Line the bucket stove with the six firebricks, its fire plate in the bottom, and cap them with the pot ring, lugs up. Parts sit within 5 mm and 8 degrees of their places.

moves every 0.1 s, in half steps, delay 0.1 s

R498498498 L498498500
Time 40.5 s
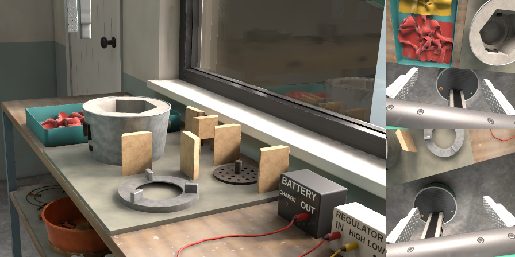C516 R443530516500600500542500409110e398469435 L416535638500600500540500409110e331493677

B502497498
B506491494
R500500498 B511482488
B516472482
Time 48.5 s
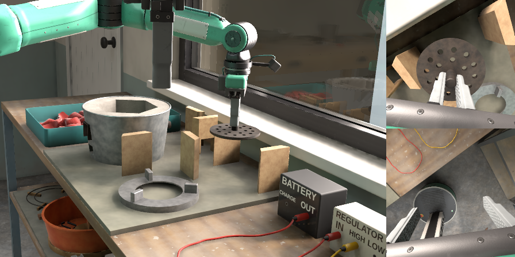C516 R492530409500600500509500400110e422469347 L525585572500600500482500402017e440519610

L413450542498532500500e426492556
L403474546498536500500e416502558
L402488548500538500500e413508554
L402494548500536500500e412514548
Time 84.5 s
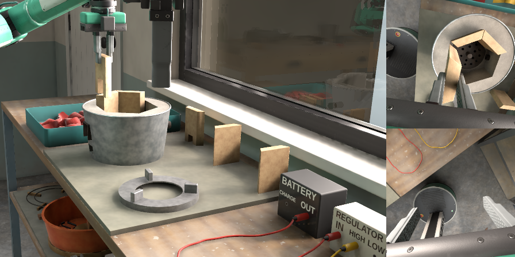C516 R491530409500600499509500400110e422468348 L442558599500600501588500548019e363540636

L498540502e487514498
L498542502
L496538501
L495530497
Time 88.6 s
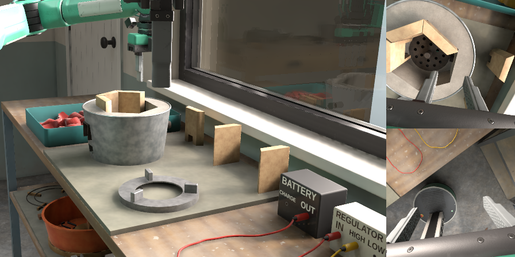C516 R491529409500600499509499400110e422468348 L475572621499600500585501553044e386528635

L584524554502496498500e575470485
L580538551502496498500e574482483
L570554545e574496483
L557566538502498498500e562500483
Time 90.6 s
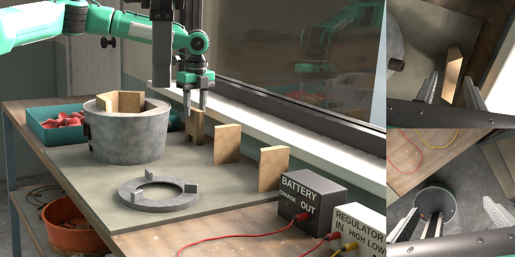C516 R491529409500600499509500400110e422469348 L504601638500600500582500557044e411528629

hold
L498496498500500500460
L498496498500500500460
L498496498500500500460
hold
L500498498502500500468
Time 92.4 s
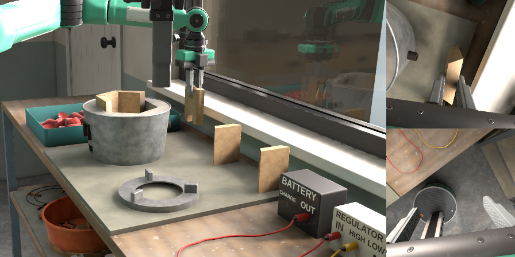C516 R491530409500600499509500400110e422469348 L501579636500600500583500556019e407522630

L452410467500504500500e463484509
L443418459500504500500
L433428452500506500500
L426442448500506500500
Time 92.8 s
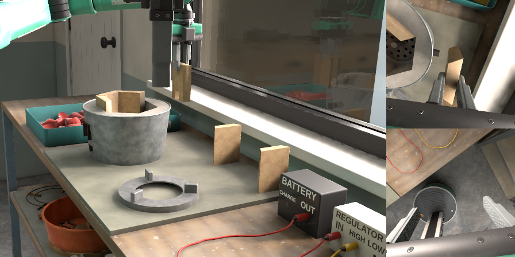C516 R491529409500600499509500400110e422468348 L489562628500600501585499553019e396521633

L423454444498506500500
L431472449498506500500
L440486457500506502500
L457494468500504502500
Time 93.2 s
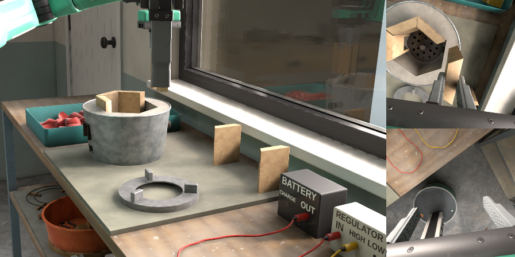C516 R491529409500600500509500400110e422468348 L474555618500600501587499549019e385525635

L473498479
L487498488
hold
L498496498
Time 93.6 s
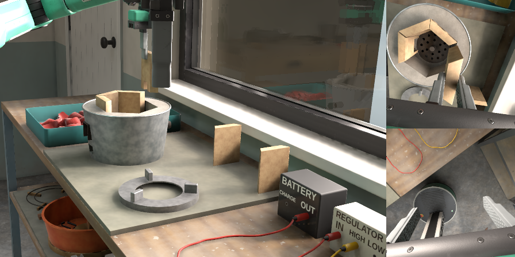C516 R491530409500600499509500400110e422468348 L471556615500600500587500549019e383527636

hold
L498498498
L497504496500502498500
L495512497
L496518499
L496522499
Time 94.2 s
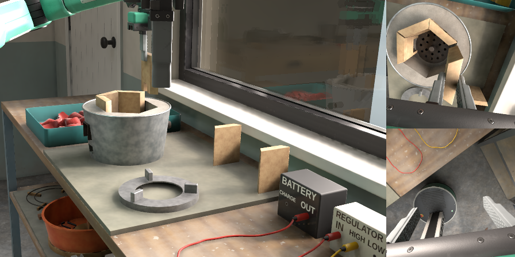C516 R491529409500600499509500400110e422468348 L470558615500600500588500548019e382528636

L496522499
L496522499
L496522499
L496522499
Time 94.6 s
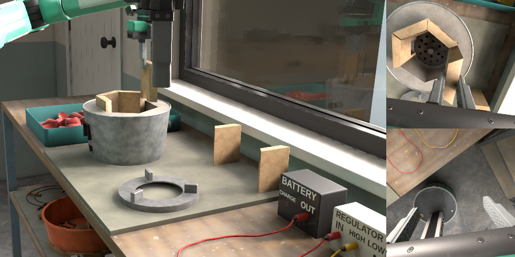C516 R491529409500600500509500400110e422468348 L470564615500600500588500548019e380530636

L496524499
L498526498
L500532498
L500538500
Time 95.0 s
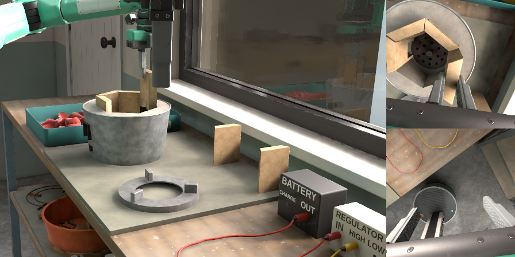C516 R491529409500600499509500400110e422468348 L470571616500600500588500548019e379531636

L500544500
L498546498
L498540498
L498530498
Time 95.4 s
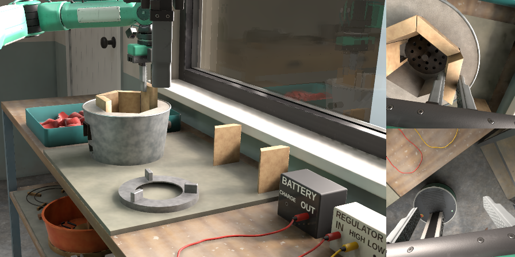C516 R491530409500600499509500400110e422468348 L470581616500600500588500548019e378533636

L498520498
L498512498
hold
L498498498
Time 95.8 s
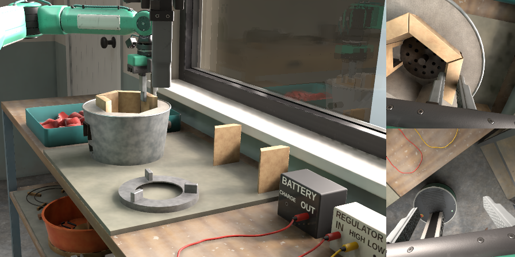C516 R491529409500600500509500400110e422468348 L470586616500600500588500548019e378533636

hold
hold
L498500498500500500519
hold
hold
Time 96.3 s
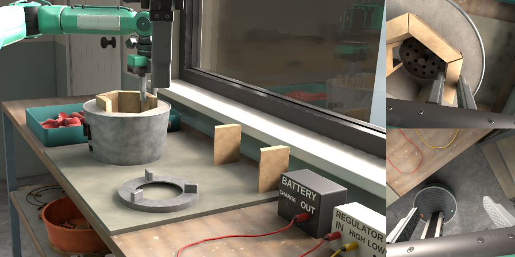C516 R491530409500600500509500400110e422468348 L470586616500600500588500548038e378533636

hold
L500490498
L500478498
L501464494500502500505
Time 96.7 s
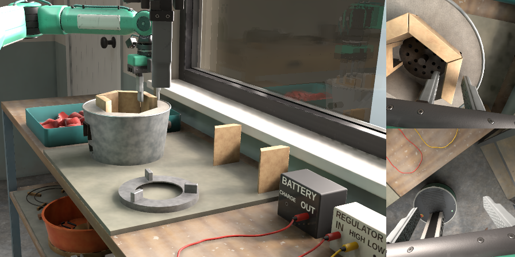C516 R491530409500600499509500400110e422468348 L470584616500600500588500548038e378533636

L506450491500504500500e516482497
L518456480500512500500e530472496
L536474466500522500500
L550490455500528500500
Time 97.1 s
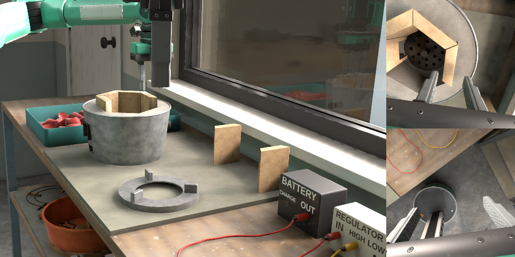C516 R491530409500600499509500400110e422468348 L475576612500600500592500540043e384528636

L561496447500534500500
L562498445502536500500
L562496445502536500500
L560496445500536500500
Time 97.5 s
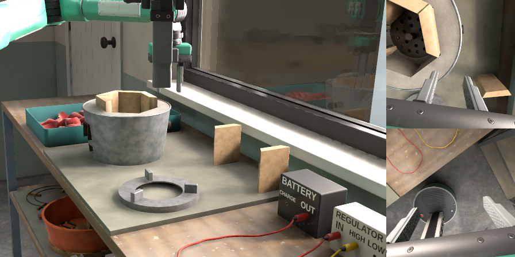C516 R491530409500600499509499400110e422468348 L489576600500600501599500514043e400521632

L562498443500536498500
L562498445500536498500
L562498445500536500500e576480464
L562496445500536500500e574478461
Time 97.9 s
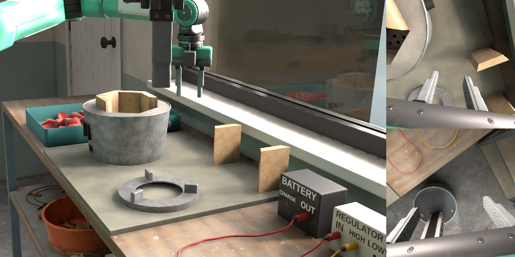C516 R491530409500600499509499400110e422468348 L503576588500600500599500486043e417517625

L562496445500536498500e571486459
L562496445500536498500e572490455
L561498447500536500500
L561498447500536500500
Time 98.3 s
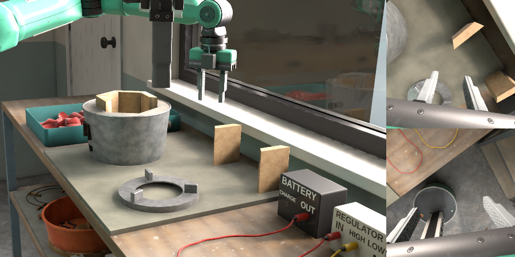C516 R491530409500600500509500400110e422468348 L517576576500600500591500459043e432514616

L562498445500536498500
L562496445500536498500
L561496447502536500500
L563502447502536500500e564504432
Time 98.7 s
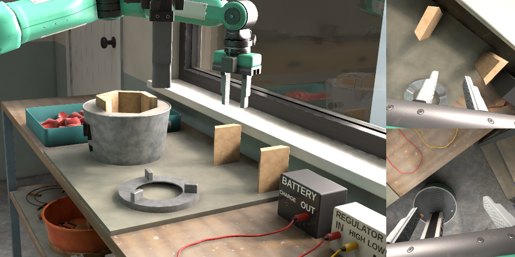C516 R491530409500600500509500400110e422468348 L531576563500600500576500436043e446515603

L562508445500536498500e561508430
L559522447500534498500
L554540452500532500500
L543554463500526500500
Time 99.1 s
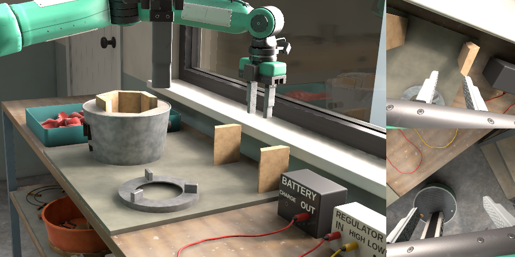C516 R491530409500600500509500400110e422468348 L544582552499600500557500418043e458519589

L529556474500518498500
L518546486502510498500
L507530494502506498500
L500516498
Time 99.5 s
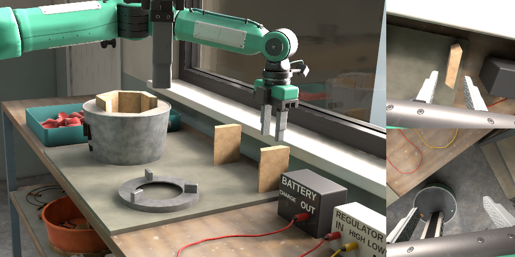C516 R491530409500600500509500400110e422469348 L549592547500600500548500413043e463525583

hold
L498500500
L498498500
hold
hold
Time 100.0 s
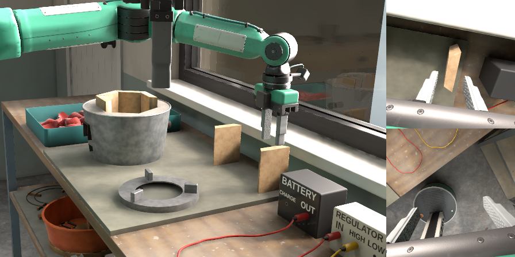C516 R491530409500600500509500400110e422469348 L550593547500600500548500412043e463526583

hold
L497498505
hold
hold
hold
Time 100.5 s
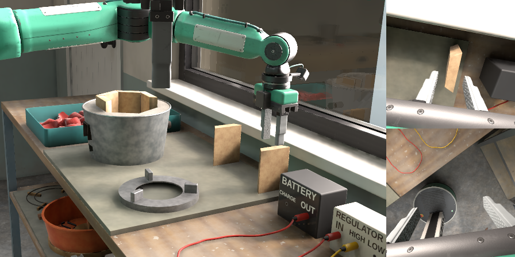C516 R491530409500600500509500400110e422469348 L549593548500600500548500412043e463526583

L498508498e508500488
L499518496
L501526496498500500500
L500532498
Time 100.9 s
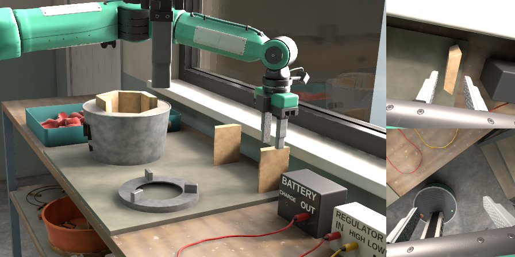C516 R491530409500600500509500400110e422468348 L550597547500600500548500412043e463527582

L498526498
L496516499
L496506499
L498500500
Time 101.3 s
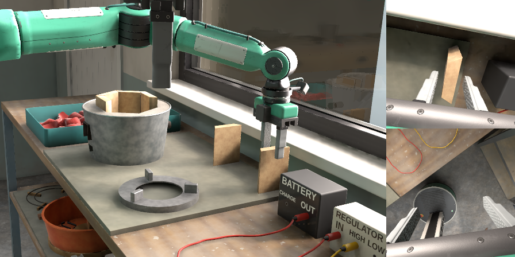C516 R491530409500600500509500400110e422468348 L550601547500600500548500412043e464529582

hold
L498498500500500500460
L498498500500498500460
L496498501500500500460
hold
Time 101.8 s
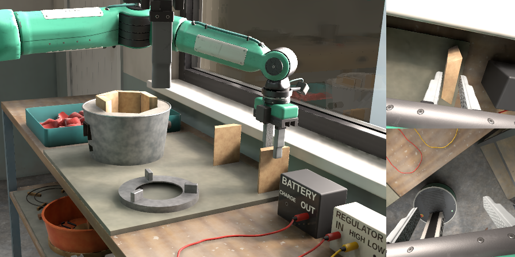C516 R491530409500600500509500400110e422468348 L550601547500600500549500413019e464529582

hold
hold
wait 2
L496486501
L493468504500498500500
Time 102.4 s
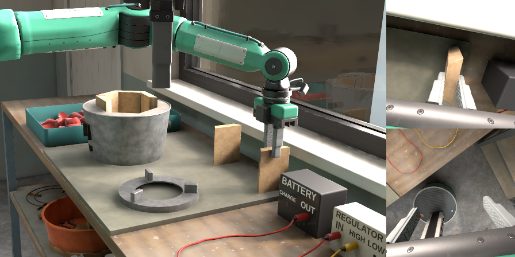C516 R492530409500600500509500400110e422469348 L550601547500600500548500412019e464529582

L482442510500496500500
L467424519500494500500e479458529
L455414528500492498500e468452543
L444412536500490500500e457454551
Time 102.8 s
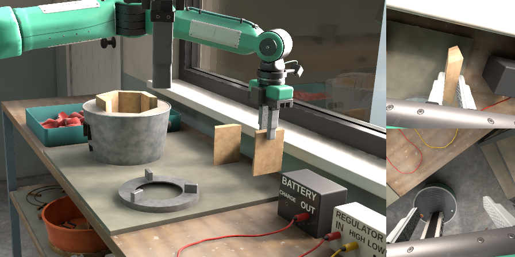C516 R491530409500600500509500400110e422468348 L544586551500600500552500415019e458521590

L438416539500488500500e453460552
L435420540500488500500e451462551
L433424540500488500500e449468549
L431424542498488500500e446470548
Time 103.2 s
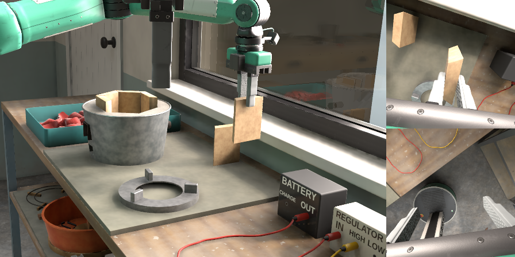C516 R491530409500600500509500400110e422469348 L530569560500600500560500420019e446512603

L428432545498488500500
L422440548500486500500
L417456552500484502500
L411470555500484502500
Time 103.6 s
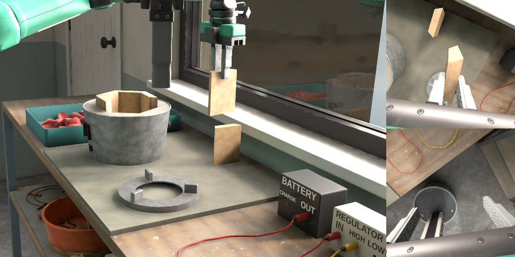C516 R491530409500600500509500400110e422468348 L514557570500600500568500426019e431508615

L409486555500484500500e419510553
L409494557500484500500e416514550
L408496557500482500500e415524546
L407498555500482500500e413530542
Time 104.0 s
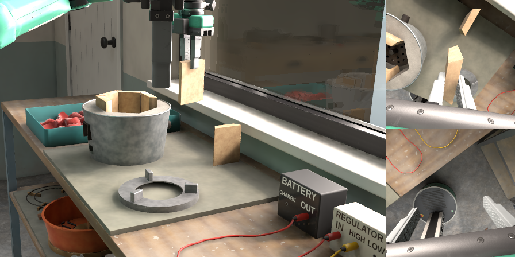C516 R491530409500600500509500400110e422468348 L494555583501600500576500435019e411512626

L407498555498484502500
L411498555498484502500
L422498546500486500500
L436496537502488500500
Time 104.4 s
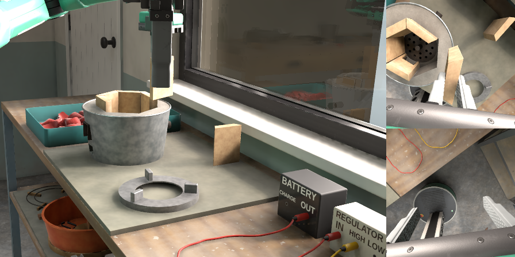C516 R491529409500600500509500400110e422468348 L476556595500600499583499445019e392521634

L456496525500492502500
L474496513500496502500
L489496506500498500500
L496496501
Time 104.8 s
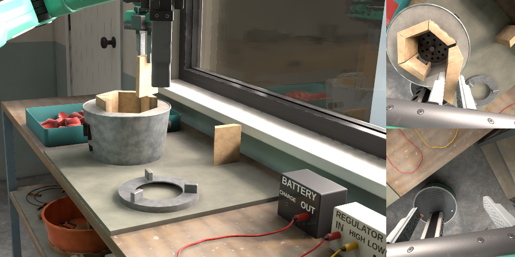C516 R491530409500600500509500400110e422468348 L469556599500600500586500448019e386524635

hold
hold
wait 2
L499496494
hold
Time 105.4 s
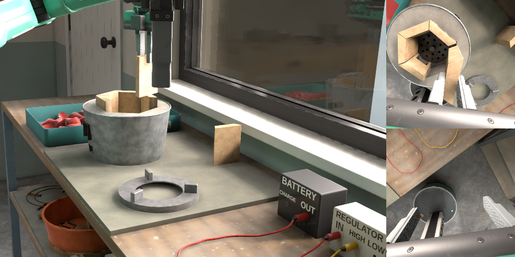C516 R491529409500600499509500400110e422468348 L469556599500600499586500448019e386524635

hold
hold
L493504497502500500500
L491512498502498498500
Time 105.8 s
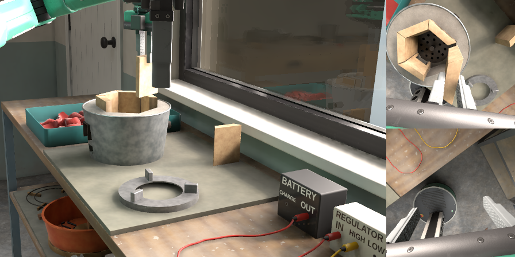C516 R491530409500600500509500400110e422468348 L469556599500600500586500448019e386525635

L493518497502498498500
L496522499
L498522500
L498522502
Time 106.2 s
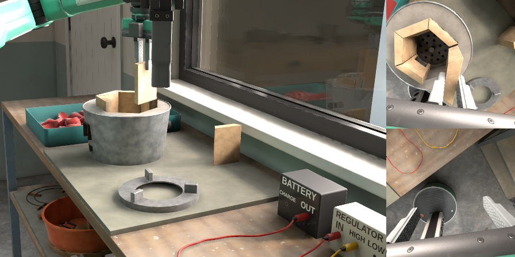C516 R491529409500600500509500400110e422468348 L469562599501600501586499449019e384527636

L498522500
L498522500
L498524500
L500526498
